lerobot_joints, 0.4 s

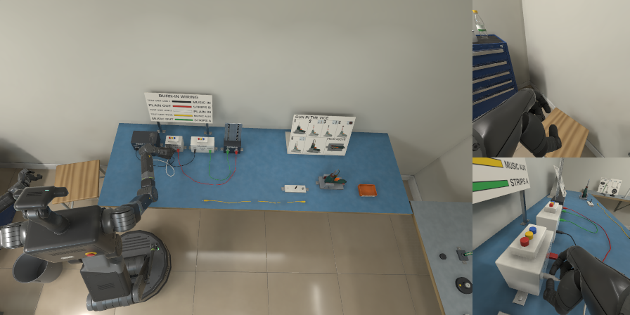R joints 36 11 -9 58 -31 -81 120, 595 -407 33, 46 -14 -88, -27 -96 1, 2, tips 17 34 107, 18 56 109, 7 45 62, -10 43 56, -22 42 50. L joints 25 75 -46 123 16 -61 132, 466 357 170, 54 -36 -77, -55 -83 0, 14, tips 17 -27 106, 17 -67 108, 7 -44 74, -10 -41 66, -21 -39 59. Torso joints 368. Base. Camera -432 -598 1710, 47 -13 -87, -17 -98 5
{"right_j1.pos": 36.2, "right_j2.pos": 10.8, "right_j3.pos": -8.8, "right_j4.pos": 58.0, "right_j5.pos": -30.6, "right_j6.pos": -81.4, "right_j7.pos": 119.7, "right_grip.pos": 2, "right_thumb_x.pos": 17.3, "right_thumb_y.pos": 34.0, "right_thumb_z.pos": 106.9, "right_index_x.pos": 18.5, "right_index_y.pos": 55.9, "right_index_z.pos": 108.8, "right_middle_x.pos": 6.7, "right_middle_y.pos": 45.2, "right_middle_z.pos": 62.1, "right_ring_x.pos": -10.4, "right_ring_y.pos": 43.4, "right_ring_z.pos": 55.5, "right_little_x.pos": -22.3, "right_little_y.pos": 42.0, "right_little_z.pos": 50.2, "left_j1.pos": 25.2, "left_j2.pos": 75.1, "left_j3.pos": -46.0, "left_j4.pos": 122.8, "left_j5.pos": 15.9, "left_j6.pos": -60.5, "left_j7.pos": 132.3, "left_grip.pos": 14, "left_thumb_x.pos": 17.0, "left_thumb_y.pos": -26.8, "left_thumb_z.pos": 106.1, "left_index_x.pos": 17.5, "left_index_y.pos": -67.0, "left_index_z.pos": 107.6, "left_middle_x.pos": 6.6, "left_middle_y.pos": -43.5, "left_middle_z.pos": 74.1, "left_ring_x.pos": -10.0, "left_ring_y.pos": -40.7, "left_ring_z.pos": 65.9, "left_little_x.pos": -21.2, "left_little_y.pos": -38.9, "left_little_z.pos": 59.4, "t1.pos": 368.1, "forward.pos": 0.0, "left.pos": 0.0, "turn_left.pos": 0.0}

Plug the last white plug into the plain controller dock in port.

{"right_j1.pos": 36.1, "right_j2.pos": 10.9, "right_j3.pos": -8.8, "right_j4.pos": 58.2, "right_j5.pos": -30.5, "right_j6.pos": -81.4, "right_j7.pos": 119.6, "right_grip.pos": 13, "right_thumb_x.pos": 17.4, "right_thumb_y.pos": 26.0, "right_thumb_z.pos": 106.9, "right_index_x.pos": 17.5, "right_index_y.pos": 64.8, "right_index_z.pos": 107.7, "right_middle_x.pos": 6.7, "right_middle_y.pos": 43.7, "right_middle_z.pos": 67.6, "right_ring_x.pos": -10.4, "right_ring_y.pos": 41.9, "right_ring_z.pos": 58.5, "right_little_x.pos": -21.3, "right_little_y.pos": 40.5, "right_little_z.pos": 53.7, "left_j1.pos": 25.2, "left_j2.pos": 75.1, "left_j3.pos": -46.0, "left_j4.pos": 122.8, "left_j5.pos": 16.0, "left_j6.pos": -60.5, "left_j7.pos": 132.3, "left_grip.pos": 14, "left_thumb_x.pos": 17.0, "left_thumb_y.pos": -26.2, "left_thumb_z.pos": 106.7, "left_index_x.pos": 17.5, "left_index_y.pos": -67.0, "left_index_z.pos": 107.6, "left_middle_x.pos": 6.6, "left_middle_y.pos": -43.5, "left_middle_z.pos": 74.2, "left_ring_x.pos": -10.0, "left_ring_y.pos": -40.8, "left_ring_z.pos": 65.6, "left_little_x.pos": -20.8, "left_little_y.pos": -38.9, "left_little_z.pos": 59.4, "t1.pos": 368.1, "forward.pos": 0.0, "left.pos": -0.1, "turn_left.pos": 0.0}
